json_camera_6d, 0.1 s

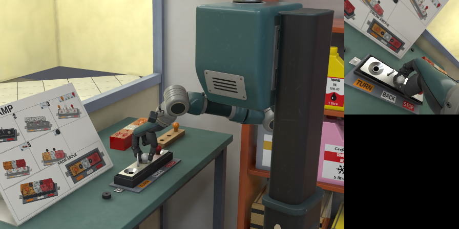R -84 133 1494, 1 95 30, -86 -15 48, 12, tips 8 33 123, 25 60 125, 4 62 125, -10 42 56, -22 41 51. Base. Camera 636, 0 -95 -30
{"arm": {"position": [-0.084, 0.133, 1.494], "rotation": [-0.504, 0.260, -0.823, -0.863, -0.146, 0.483], "gripper": 0.012, "thumb": [0.008, 0.033, 0.123], "index": [0.025, 0.060, 0.125], "middle": [0.004, 0.062, 0.125], "ring": [-0.010, 0.042, 0.056], "little": [-0.022, 0.041, 0.051]}, "base": [0.000, 0.000, 0.000]}

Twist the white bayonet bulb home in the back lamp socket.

{"arm": {"position": [-0.084, 0.130, 1.495], "rotation": [-0.627, 0.242, -0.741, -0.779, -0.183, 0.599], "gripper": 0.000, "thumb": [0.024, 0.067, 0.107], "index": [0.021, 0.043, 0.118], "middle": [0.005, 0.044, 0.117], "ring": [-0.010, 0.042, 0.056], "little": [-0.021, 0.041, 0.052]}, "base": [0.000, 0.000, 0.000]}
